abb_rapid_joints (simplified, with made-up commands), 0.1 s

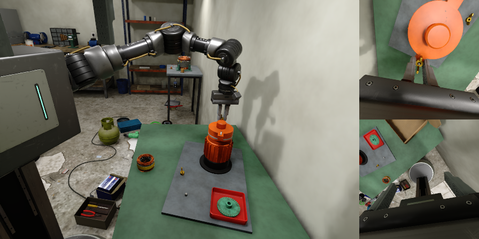R joints 167 -6 -146 82 -25 84 -171, 452 -64 1354, 0 0 -100, 0 -100 0, 110. L joints 121 53 -136 71 -77 24 39, 532 573 999, 0 0 -100, -90 -43 0, 17. Torso joints 720. Base. Camera 647 -216 1372, -33 83 -45, 92 39 4
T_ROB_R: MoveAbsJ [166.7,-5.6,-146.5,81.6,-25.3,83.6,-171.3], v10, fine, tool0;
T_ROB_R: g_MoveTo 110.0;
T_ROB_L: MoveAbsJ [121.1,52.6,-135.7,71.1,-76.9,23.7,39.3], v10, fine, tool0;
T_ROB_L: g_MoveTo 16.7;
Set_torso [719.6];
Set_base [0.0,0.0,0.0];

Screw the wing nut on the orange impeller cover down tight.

T_ROB_R: MoveAbsJ [166.8,-5.5,-146.4,81.8,-25.3,83.5,-171.3], v10, fine, tool0;
T_ROB_L: MoveAbsJ [122.3,52.3,-137.7,71.9,-75.7,24.6,24.2], v80, fine, tool0;
T_ROB_L: g_MoveTo 0.0;
